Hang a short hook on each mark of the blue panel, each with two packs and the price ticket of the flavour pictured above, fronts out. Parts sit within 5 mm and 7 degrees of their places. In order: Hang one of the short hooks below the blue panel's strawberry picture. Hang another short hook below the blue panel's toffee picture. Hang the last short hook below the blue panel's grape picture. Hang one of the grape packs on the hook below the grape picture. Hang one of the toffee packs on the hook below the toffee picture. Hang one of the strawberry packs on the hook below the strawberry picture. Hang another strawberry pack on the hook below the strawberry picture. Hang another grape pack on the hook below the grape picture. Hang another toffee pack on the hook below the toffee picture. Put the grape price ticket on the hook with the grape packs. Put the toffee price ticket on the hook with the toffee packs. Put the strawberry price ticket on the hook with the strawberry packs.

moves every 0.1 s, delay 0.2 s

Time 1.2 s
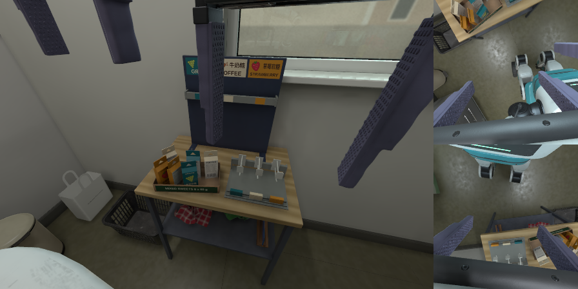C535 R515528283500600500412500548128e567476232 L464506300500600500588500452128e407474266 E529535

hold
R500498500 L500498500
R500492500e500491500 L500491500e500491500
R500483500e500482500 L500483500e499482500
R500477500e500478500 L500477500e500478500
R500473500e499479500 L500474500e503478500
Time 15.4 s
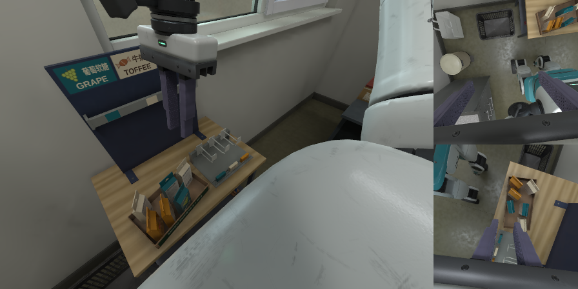C547 R483562318487598487431500572031e567496330 L419501216500600500572500569128e435470151 E456547

R525529549499535503500e537544503
R524529548499535503500e533540498
R524529549500535503500e530538495
R525529550501535503500
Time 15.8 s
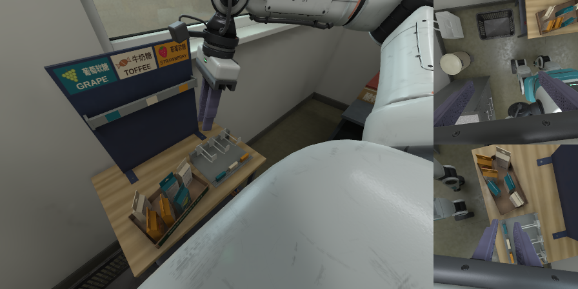C547 R494574339477597494477501597031e583515332 L419501216500600500572500569128e435470151 E456547

R526529550501536503500
R526529550502536503500
R527528550502535503500
R526529550503534503500
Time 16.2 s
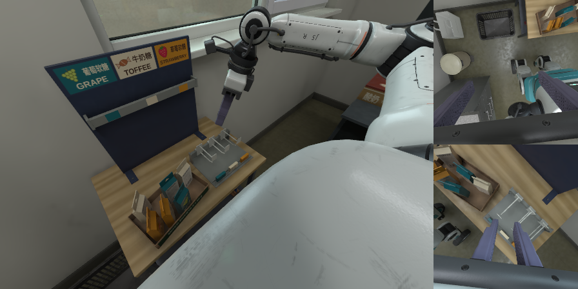C547 R505587361473596508530501595031e594528328 L419501216500600500572500569128e435470151 E456547

R522534546503530503500
R515538540503525502500
R505541530502516501500e491503509
R497542520501508501500
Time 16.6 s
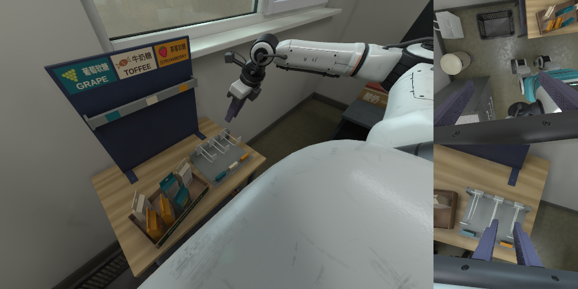C547 R515602381476594523569500572031e596532327 L419501216500600500572500569128e435470151 E456547

R494534512
R493521507
R496510502
R498503500
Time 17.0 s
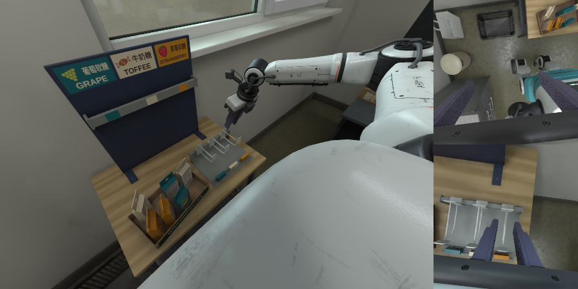C547 R514616387477594525574501567031e590533331 L419501216500600500572500569128e435469151 E456547

hold
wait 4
R499499500
hold
hold
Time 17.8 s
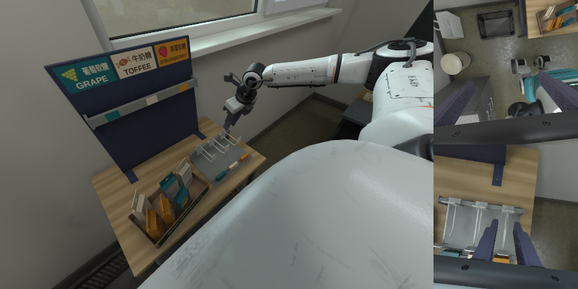C547 R513617387477594525574500567031e590533331 L419501216500600500572500569128e435469152 E456547

hold
R501509500
R502518501
R503525501
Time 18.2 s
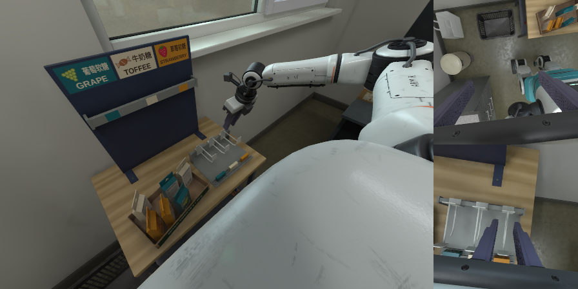C547 R513618387477594525574500567031e589533332 L419501216500600500572500569128e435469152 E456547

R502528501501500500500
R502528501
R501526501
R500526500
